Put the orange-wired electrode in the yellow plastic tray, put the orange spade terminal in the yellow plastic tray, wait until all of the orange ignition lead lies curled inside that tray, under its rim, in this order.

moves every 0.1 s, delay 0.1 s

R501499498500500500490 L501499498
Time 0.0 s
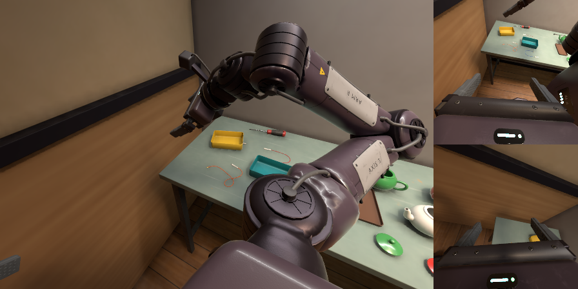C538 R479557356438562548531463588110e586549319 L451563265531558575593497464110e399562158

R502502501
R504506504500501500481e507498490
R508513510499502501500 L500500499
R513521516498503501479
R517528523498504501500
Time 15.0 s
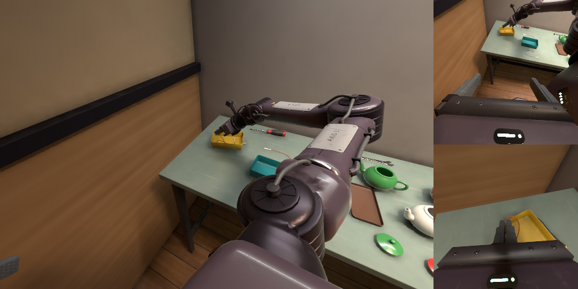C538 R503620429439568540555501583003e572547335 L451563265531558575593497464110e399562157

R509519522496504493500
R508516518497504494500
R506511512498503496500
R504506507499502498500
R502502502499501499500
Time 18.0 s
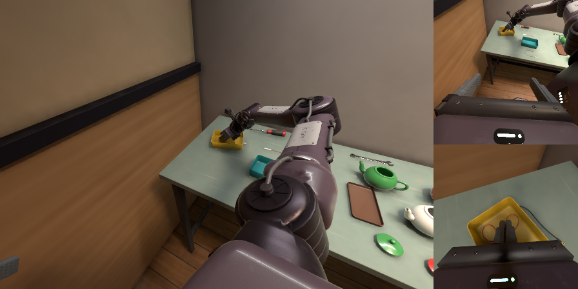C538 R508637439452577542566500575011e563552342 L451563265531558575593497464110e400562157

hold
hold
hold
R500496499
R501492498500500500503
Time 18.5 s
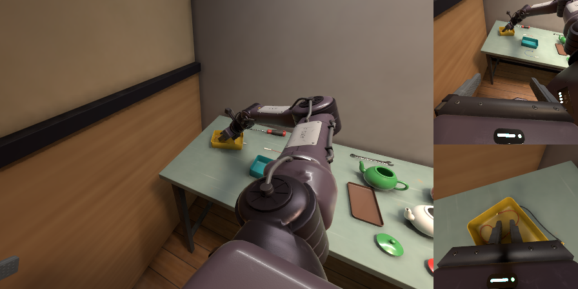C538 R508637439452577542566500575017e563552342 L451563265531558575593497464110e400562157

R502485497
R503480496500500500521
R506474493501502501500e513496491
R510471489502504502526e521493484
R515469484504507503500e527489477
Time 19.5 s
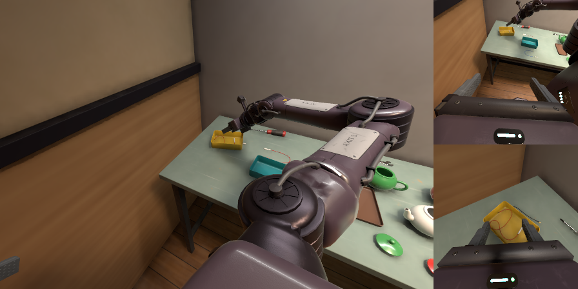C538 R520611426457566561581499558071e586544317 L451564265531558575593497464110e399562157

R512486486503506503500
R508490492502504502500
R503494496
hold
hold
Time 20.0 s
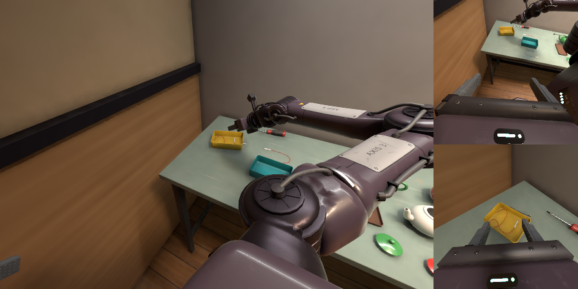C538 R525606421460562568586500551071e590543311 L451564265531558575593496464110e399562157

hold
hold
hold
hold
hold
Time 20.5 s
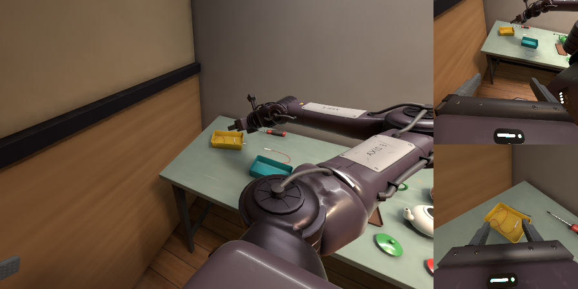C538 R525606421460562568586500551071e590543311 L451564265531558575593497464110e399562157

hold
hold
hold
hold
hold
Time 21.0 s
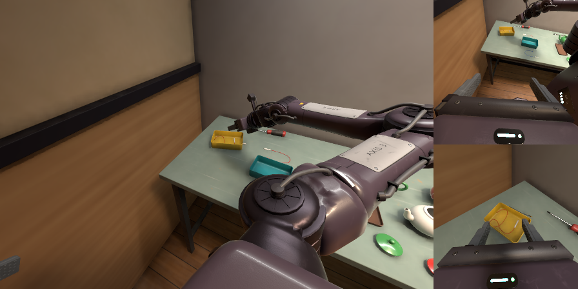C538 R525606421460562568586500551071e590543311 L451564265531558575593497464110e399562157

hold
hold
hold
hold
hold
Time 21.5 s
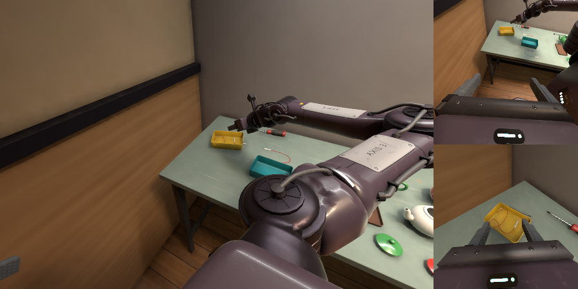C538 R525606421460562568586500551071e590543311 L451564265531558575593497464110e399562157

done
